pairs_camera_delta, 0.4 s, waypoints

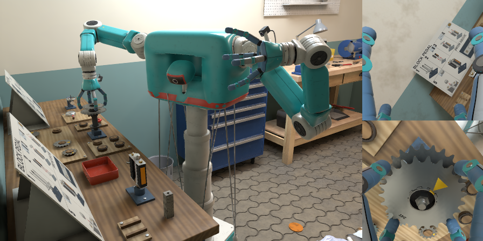R -410 -72 1368, 0 94 34, 49 30 -82, 97, tips 0 -56 123, 55 0 123, 0 54 123, -54 0 123. L 128 -158 762, -100 10 1, -2 -29 96, 126, tips 0 73 123, 73 0 123, 0 -73 123, -73 0 123. Base. Camera 1397, -2 -94 -34

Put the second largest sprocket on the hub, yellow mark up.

R: position x=+0 y=+10 z=+4 grip=-15 thumb thumb_x=+0 thumb_y=+1 thumb_z=+0 index index_x=-5 index_y=+0 index_z=+0 middle middle_x=+0 middle_y=-4 middle_z=+0 ring ring_x=+5 ring_y=+0 ring_z=+1 | L: position x=+0 y=+0 z=+0 | base forward=+0 left=+0 turn_left=+0.0
